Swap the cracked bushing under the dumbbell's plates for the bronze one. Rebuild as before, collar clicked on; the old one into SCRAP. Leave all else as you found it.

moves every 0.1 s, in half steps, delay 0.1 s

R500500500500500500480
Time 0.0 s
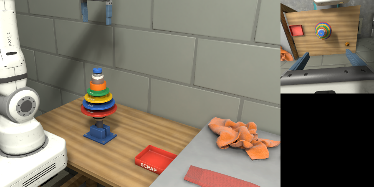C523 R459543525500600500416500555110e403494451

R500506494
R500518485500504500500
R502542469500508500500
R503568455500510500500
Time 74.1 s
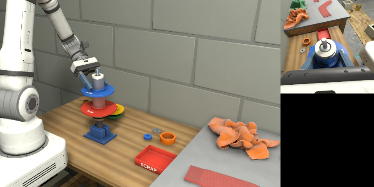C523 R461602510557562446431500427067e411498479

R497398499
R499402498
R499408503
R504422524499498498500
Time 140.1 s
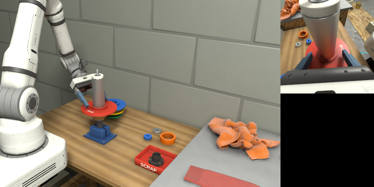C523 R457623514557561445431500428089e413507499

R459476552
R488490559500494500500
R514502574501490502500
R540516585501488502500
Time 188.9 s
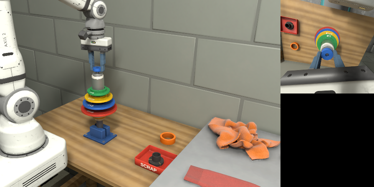C523 R460587512501600501408500539034e400494448

R492506497499624503500
R493506499499624503500
R495506498499622503500
R495506498499622503500
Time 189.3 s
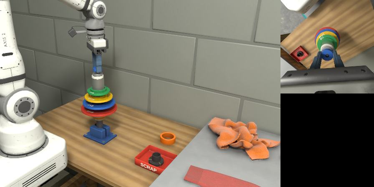C523 R460587511501600500467500595032e400494448

R495506498499622503500
R495506498501622502500
R495506498501622502500
R495506498501622502500
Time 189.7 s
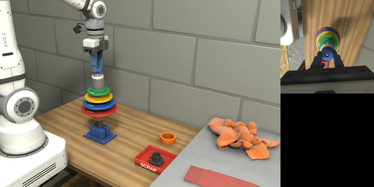C523 R460587511501600500548500588032e400494448

R495506498501622502500
R495506498501622502500
R495506498501622502500
R495506498500616500514
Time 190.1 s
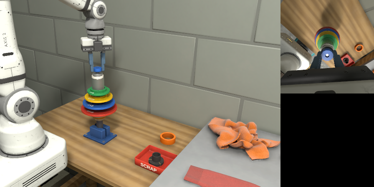C523 R460587511500600500597500524032e400494448

R495506498500578500500
R496504500502536499500
hold
R500498500
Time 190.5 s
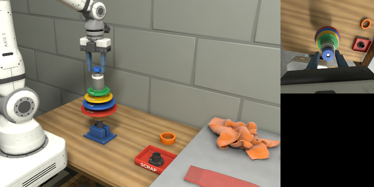C523 R459588511500600499595500469046e400494448

hold
hold
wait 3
R500500500500454500500
R500500500500408500500
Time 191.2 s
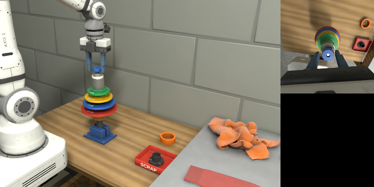C523 R459588511500600500595500469046e400494448

R502500499500382500500
R502500499500380500500
R503500501500380500500
R501500502500378500500
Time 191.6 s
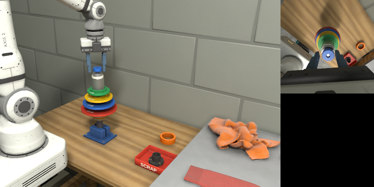C523 R459588511500600500593500538046e400494448

R500500500500378500500
R500500500500378500500
R500498500500380500500
R500498500500380500500
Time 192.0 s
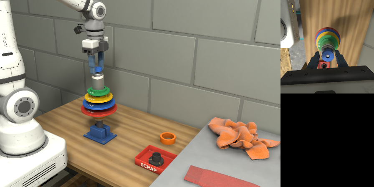C523 R460588511500600500534500594046e400494448

R500500500500380500500
R502500499500378500500
R503500501500378500500
R502500499500378500500
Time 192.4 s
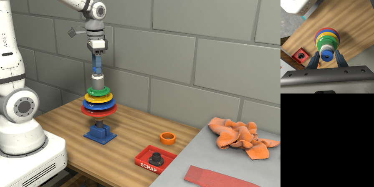C523 R460588511500600500444500583046e400494448

R500500500500380500500
R500500500500380500500
R500498500499378498500
R500498500499378498500
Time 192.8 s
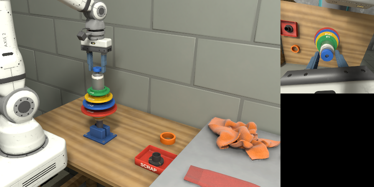C523 R460588511500600500403499525046e400494448

R500498500500378500500
R502500499500380500500
R502500499500380500500
R500500500500380500500
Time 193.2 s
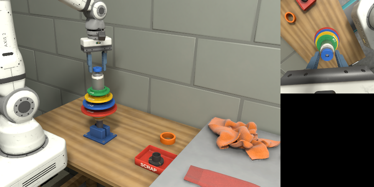C523 R460588511500600500417500445046e400494448

R501500502500378500500
R501500502500378500500
R500500500500378500500
R500500500500386500500
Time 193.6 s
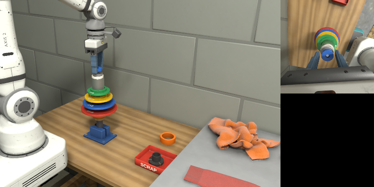C523 R460588511500600500496500400046e401494449

R500500500500426500500
R500498500500470500500
hold
R500500500500500500460
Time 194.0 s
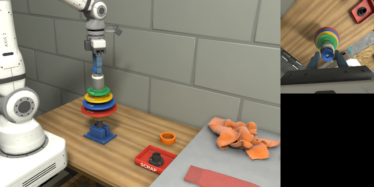C523 R460588511500600500538500408046e401494449

R500500500500500500460
R500500500500500500460
R500500500500500500460
R500500500500500500465
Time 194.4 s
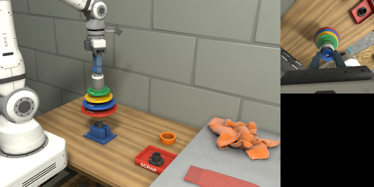C523 R460587511500600500538500408035e401494449

hold
R500500500500508500500
R500500500500546500500
R500500500500590500500
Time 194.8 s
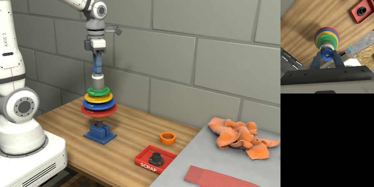C523 R460587511500600500535500406034e401494449

R500500500500616500500
R500500500500620500500
R500500500500620500500
R500500500500620500500
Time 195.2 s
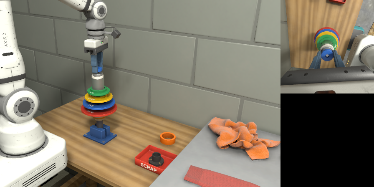C523 R460588511500600500459500409034e401494449

R500500500500622500500
R500500500500622500500
R501500502500620500500
R501500502500620500500
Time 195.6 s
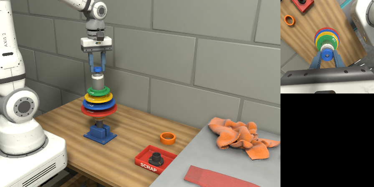C523 R460588511500600500405500469034e401494448

R501500502500622500500
R501500502500622500500
R503500501500620500500
R503500501500620500500
